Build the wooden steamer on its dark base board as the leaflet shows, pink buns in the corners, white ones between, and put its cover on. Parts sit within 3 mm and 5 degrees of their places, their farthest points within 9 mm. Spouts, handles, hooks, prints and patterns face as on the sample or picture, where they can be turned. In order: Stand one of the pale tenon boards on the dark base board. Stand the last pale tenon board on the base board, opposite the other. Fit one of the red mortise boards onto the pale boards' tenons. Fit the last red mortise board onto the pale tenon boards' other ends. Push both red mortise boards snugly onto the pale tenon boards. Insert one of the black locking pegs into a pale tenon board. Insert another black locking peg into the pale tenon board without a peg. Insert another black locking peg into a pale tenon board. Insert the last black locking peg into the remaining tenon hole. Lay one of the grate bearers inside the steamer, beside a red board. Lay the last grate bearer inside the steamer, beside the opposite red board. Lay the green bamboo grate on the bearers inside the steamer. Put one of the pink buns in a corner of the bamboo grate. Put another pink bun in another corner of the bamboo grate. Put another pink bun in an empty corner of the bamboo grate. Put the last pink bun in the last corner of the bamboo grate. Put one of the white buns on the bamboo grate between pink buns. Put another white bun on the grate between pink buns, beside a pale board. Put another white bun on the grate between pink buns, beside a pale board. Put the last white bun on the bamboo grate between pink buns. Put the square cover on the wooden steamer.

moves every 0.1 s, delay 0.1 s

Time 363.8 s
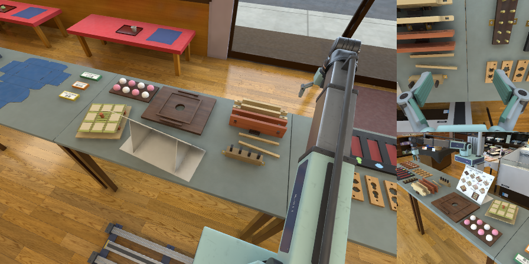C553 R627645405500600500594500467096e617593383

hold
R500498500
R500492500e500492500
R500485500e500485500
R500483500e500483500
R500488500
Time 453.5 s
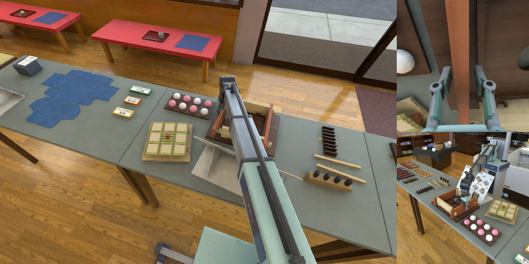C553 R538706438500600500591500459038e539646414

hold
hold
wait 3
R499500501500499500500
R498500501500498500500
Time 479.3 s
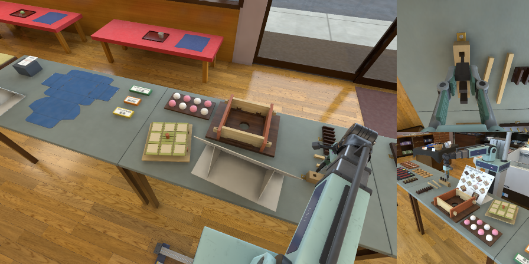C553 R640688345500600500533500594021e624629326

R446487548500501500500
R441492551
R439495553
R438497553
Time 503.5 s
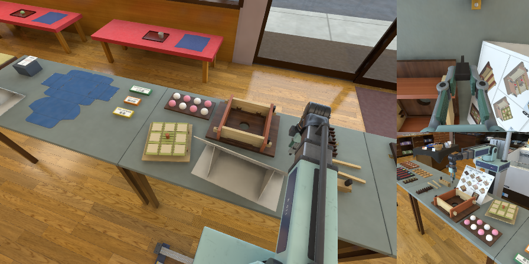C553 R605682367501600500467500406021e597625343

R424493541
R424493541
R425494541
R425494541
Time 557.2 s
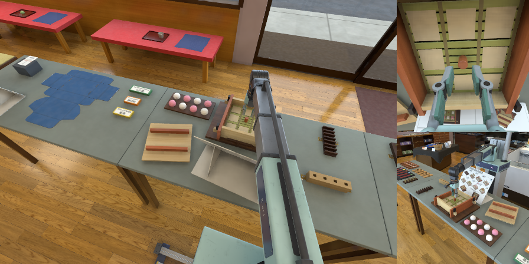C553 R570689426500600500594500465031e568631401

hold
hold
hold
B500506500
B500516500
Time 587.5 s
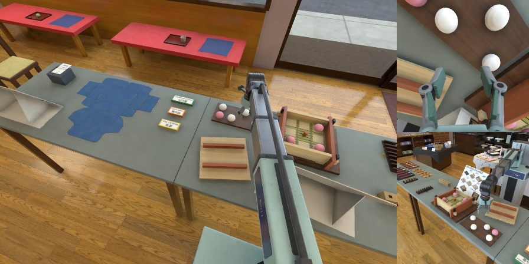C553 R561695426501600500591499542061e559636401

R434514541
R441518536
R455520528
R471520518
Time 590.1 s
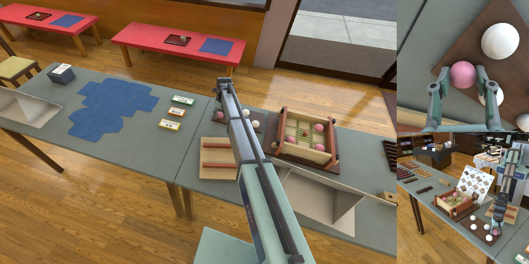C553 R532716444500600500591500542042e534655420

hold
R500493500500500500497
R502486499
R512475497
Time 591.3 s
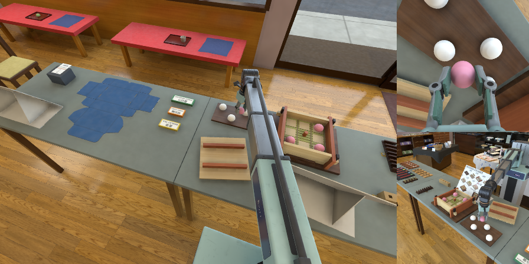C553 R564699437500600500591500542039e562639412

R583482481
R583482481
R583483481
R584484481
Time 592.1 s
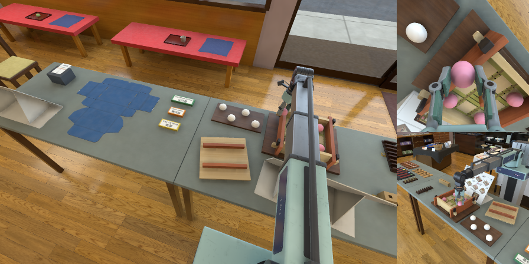C553 R617688425499600500591500542039e609630401

R531512493
R514511497
hold
hold
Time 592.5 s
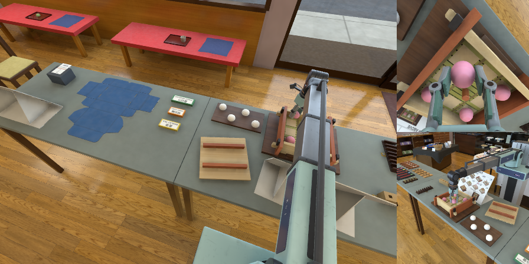C553 R630691422500600500591500542039e620633399

hold
hold
R500506500
R500513500
R500525500
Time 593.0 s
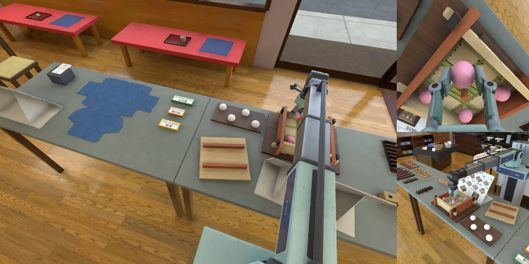C553 R631692422500600500591500542039e621634399

R500532500
R500531500
R500523500
R500514500
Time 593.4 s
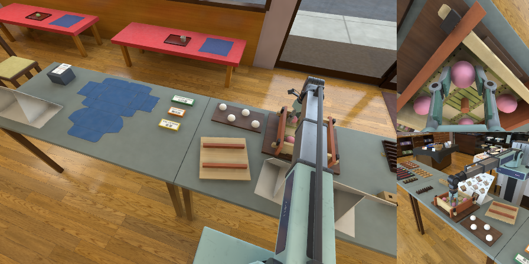C553 R631701422500600500591500542039e621641399

hold
hold
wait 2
R500500500500500500512
hold
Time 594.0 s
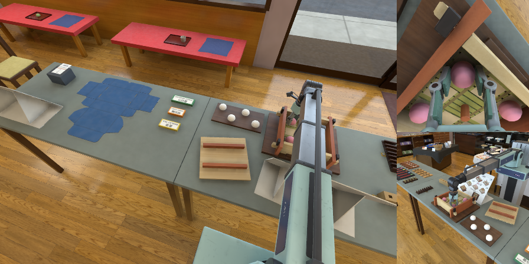C553 R631704422500600500591500542039e621644399

hold
hold
R500499500
R500494500
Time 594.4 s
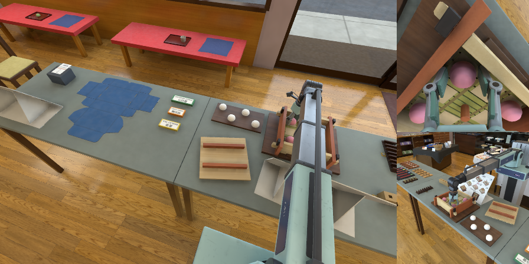C553 R631704422500600500591500542051e621644399

R500486500
R500472500
R499461500
R495459500
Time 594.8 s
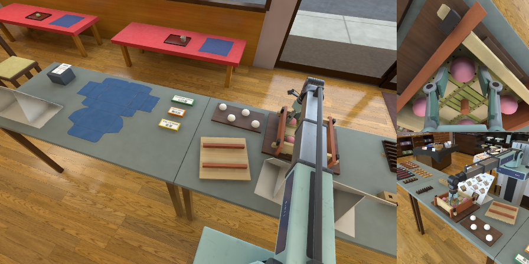C553 R631699422500600500591500542051e621641399

R488464501
R472479502500497500500
R456493504500494500509
R439509505500490500500
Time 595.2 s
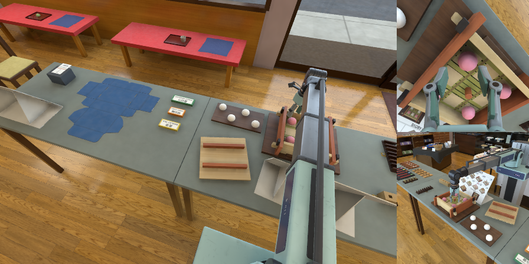C553 R626688422500600500590500543051e618631399

R430520506500488500500
R425527506500486500500
R426529506500486500500
R432530506500487500500
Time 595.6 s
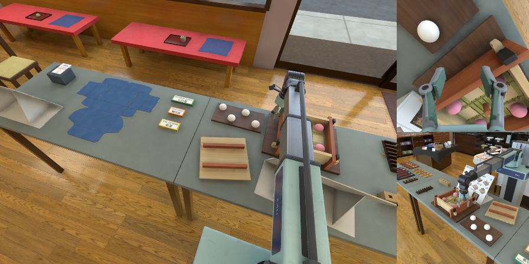C553 R604694424500600500583500555060e599634400

R441529505500490500500
R457524504
R472519502500497501500
R486511501
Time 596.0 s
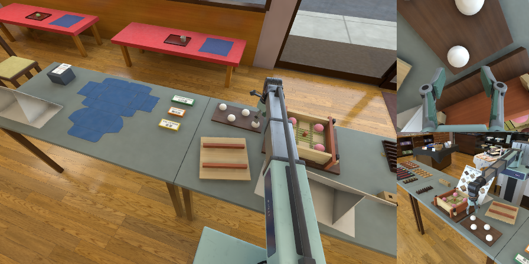C553 R585703426501600500577499564060e581643401

hold
R498502500
R500501500500500500500
hold
R500500500
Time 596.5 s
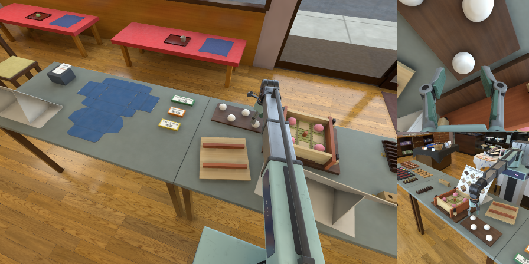C553 R583705426500600500577500564060e578645401

R500502500
R501507500
R501516500
R501525501
R500527501
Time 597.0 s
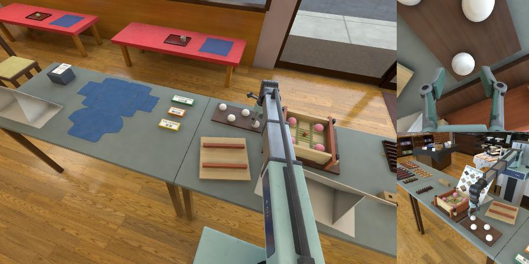C553 R583708426500600500577500564060e579649402

R500523501
R500515500
R500508499
hold
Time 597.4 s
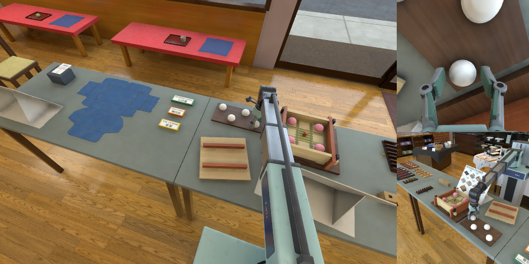C553 R583715426500600500577500564060e579654402

R500501500
R500500500500500500478
hold
hold
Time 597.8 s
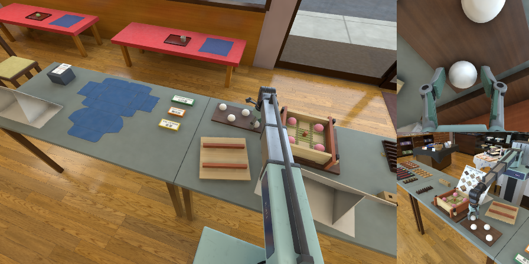C553 R583716426500600500577500564058e579654402

hold
hold
hold
hold
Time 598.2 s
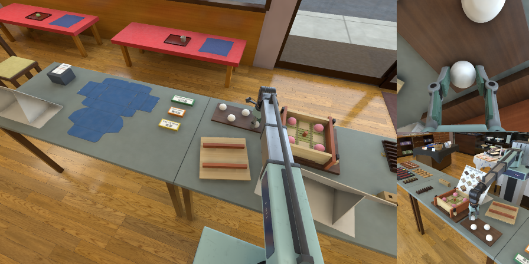C553 R583716426500600500577500564042e579654402

hold
R500501500500500500497
hold
hold
hold
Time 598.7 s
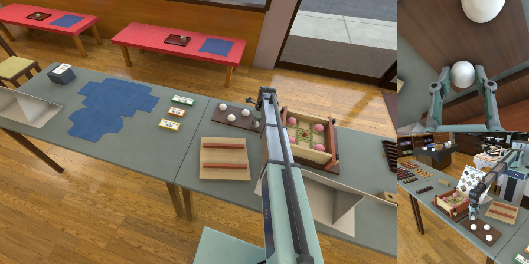C553 R583715426500600500577500564040e579654402

hold
R500494500
R501484500
R504467499
R510452496
R523444490
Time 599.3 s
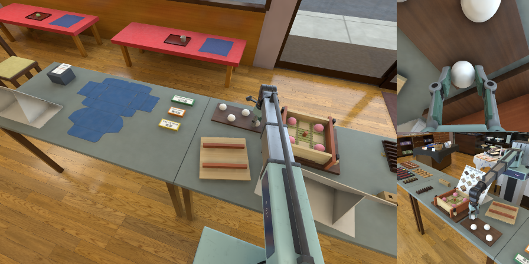C553 R584711426500600500577500564040e579650402

R536444484
R553454476
R565468471
R574481467
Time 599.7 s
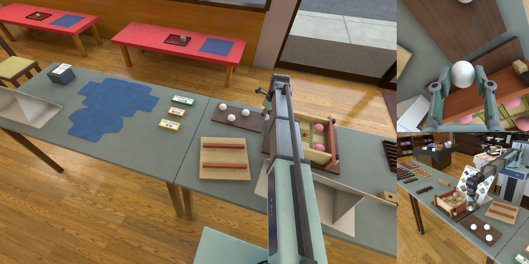C553 R593694422500600500577500564040e587635397

R579491466
R580497465
R581500464
R580501464
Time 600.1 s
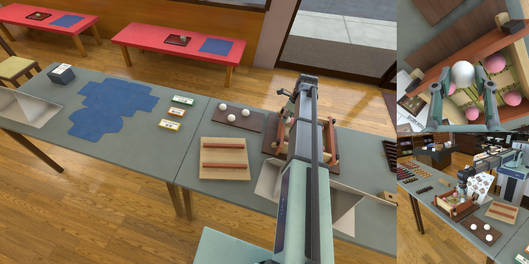C553 R618689411500600500577500564040e609631388

R579501465
R574502467
R566504471
R550506478
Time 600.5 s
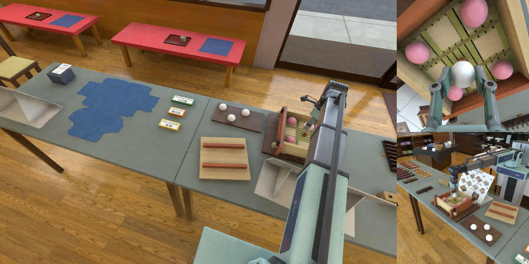C553 R644689400500600500577500564040e631631378

R534507485
R518505492
hold
R503501499
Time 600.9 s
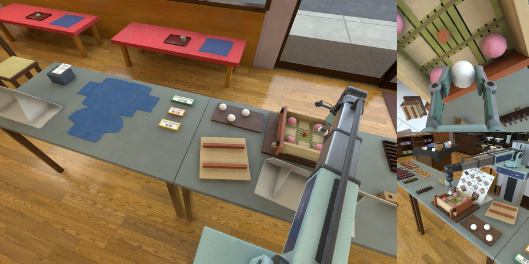C553 R657691394500600500577500564040e643633373

hold
hold
hold
R500506500
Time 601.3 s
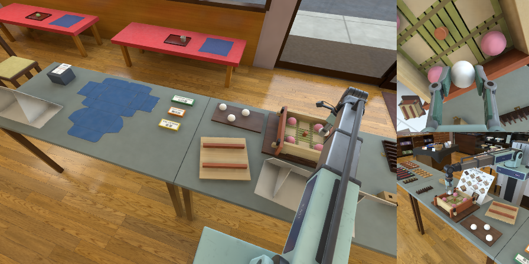C553 R658692393500600500577500564040e643633373

R500513500
R500524500
R500532500
R500531500
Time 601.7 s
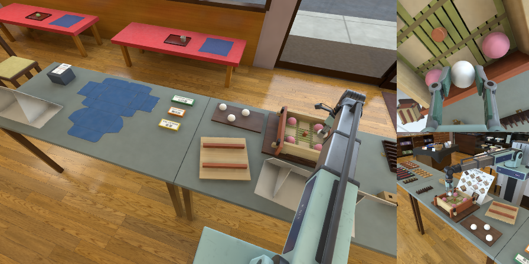C553 R658697393500600500577500564040e644636373

R500523500
R500513500
hold
R500502500
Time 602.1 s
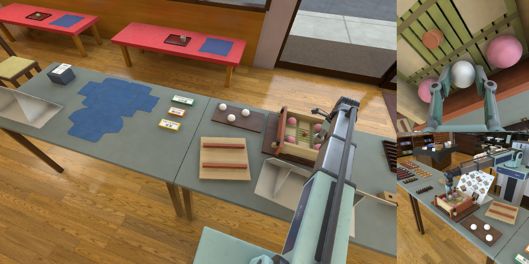C553 R658704393500600500577500564040e644644373

hold
hold
R500500500500500500512
hold
hold
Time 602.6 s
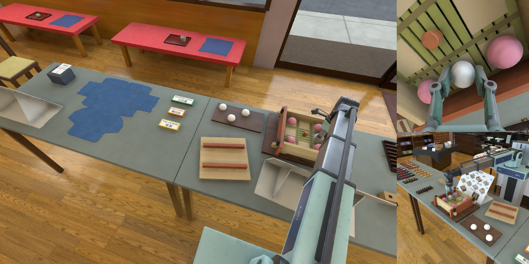C553 R658704394500600500577500564040e644644373

hold
R500499500
R500494500
R499486500
R496476502
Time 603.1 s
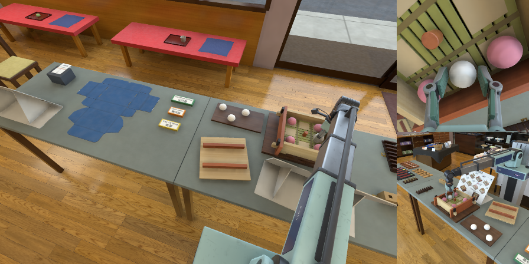C553 R658704394500600500577500564052e644644373

R490469506
R475469516500502500500
R459475526500504500500
R444483536500507500500
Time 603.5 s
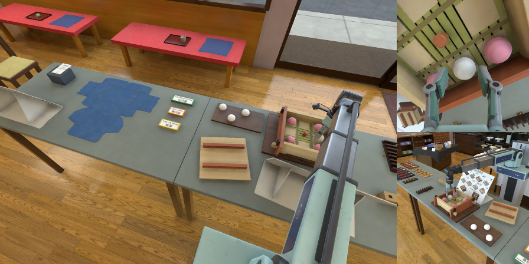C553 R655695395500600500577500564052e641636374

R435491542500510500500
R431496545500512500500
R429498546500514500508
R429499546500514501500
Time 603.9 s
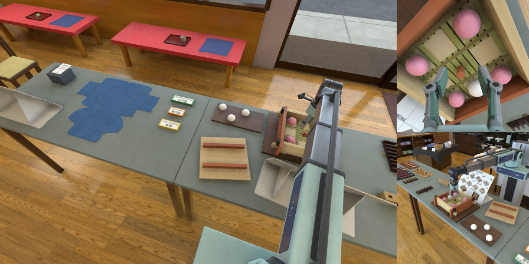C553 R636691408501600500583499556052e624633385

R429500546500515501500
R429500546500514501500
R428500546500514500500
R428500546500514500500
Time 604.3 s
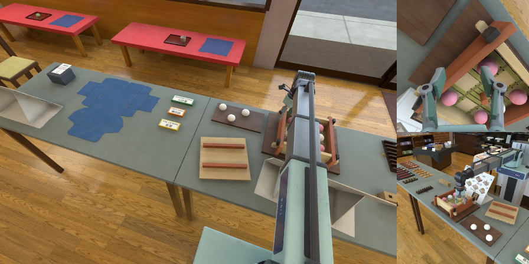C553 R613691423500600500591500542060e604632399

R428502546501514500500
R430508545501514501500
R433515543501513501500
R443526537500510501500
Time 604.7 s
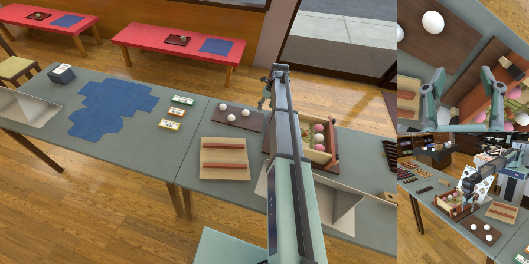C553 R590691438501600500596499527060e584633413

R455534529500507500500
R472535518
R485528509
R494517503
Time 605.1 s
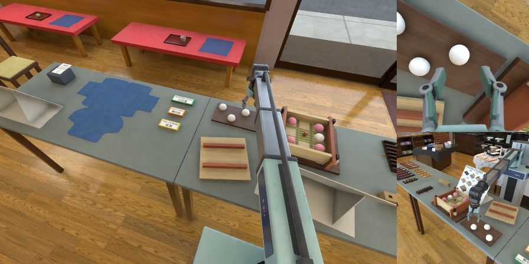C553 R573702449501600500598499517060e569643424

R498509501
hold
hold
hold
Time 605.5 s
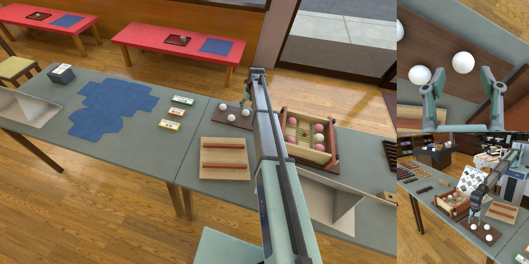C553 R572705449500600500598500517060e569645424

hold
hold
R501499500
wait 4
R500505500
R501512500
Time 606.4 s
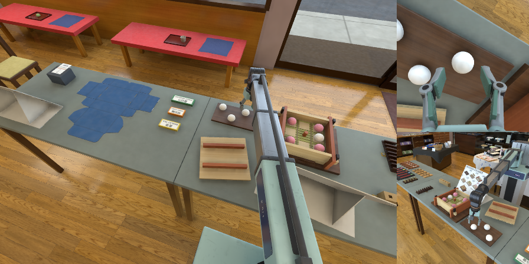C553 R572705449500600500598500517060e569645424

R501521500
R501527500
R500526500
R500520500
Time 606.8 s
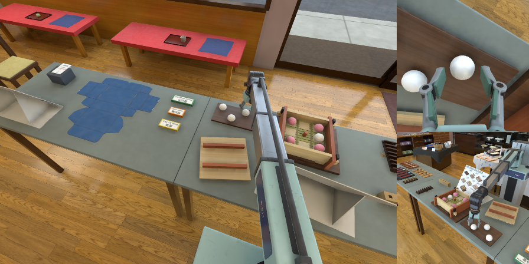C553 R572713449500600500598500517060e569652424

R500511500
R500506500
hold
hold
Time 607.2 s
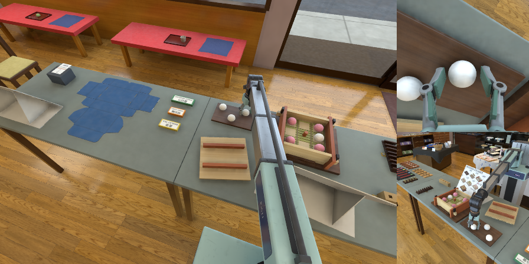C553 R572715449500600500598500517060e569654424

R500500500500500500479
hold
hold
hold
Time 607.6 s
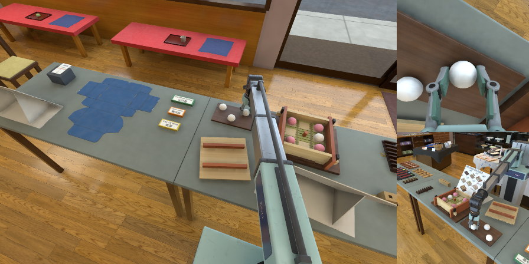C553 R572716449500600500598500517045e569655425

hold
hold
hold
R500500500500500500497
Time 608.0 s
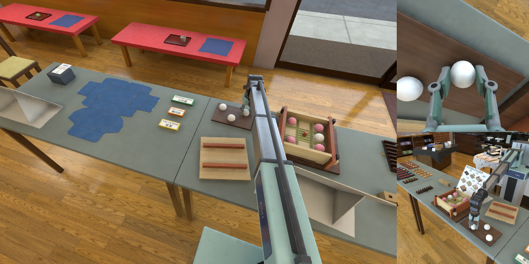C553 R572715449500600500598500517041e569655425

hold
hold
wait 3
R500494500
R500485499
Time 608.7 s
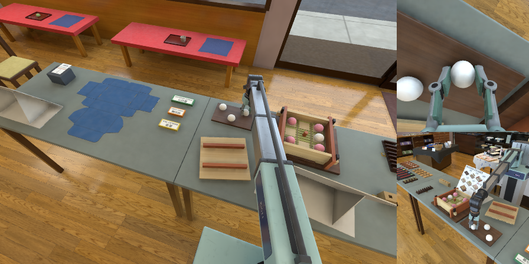C553 R572715449500600500598500517040e569655425

R503468497
R506454493
R515445484
R525445473
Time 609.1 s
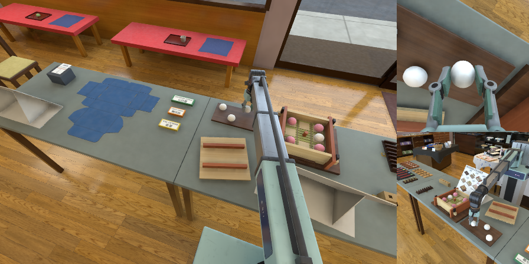C553 R574705448500600500598500517040e570647423

R537453461
R547465452
R553479444
R557490441
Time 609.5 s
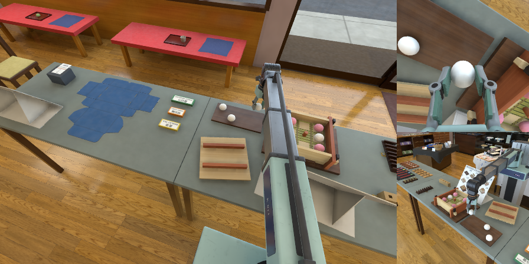C553 R585691436500600500598500517040e579633413

R558496439
R559499439
R559500438
R559500438
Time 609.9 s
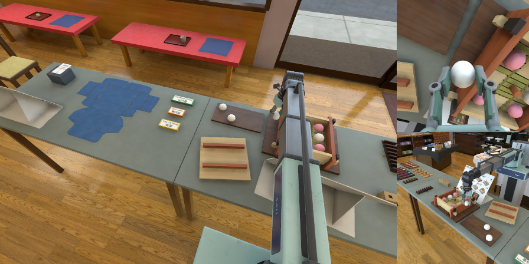C553 R604689416500600501598500517040e595631394

R558501438
R558501439
R554503443
R548504450
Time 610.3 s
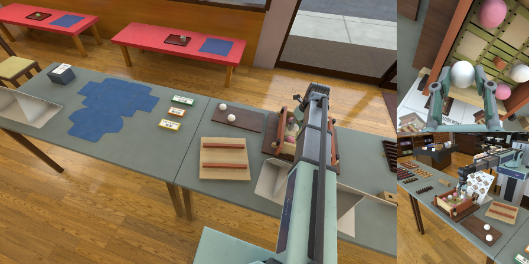C553 R623689396500600501598500517040e611631375

R535506463
R524506475
R513505487
hold
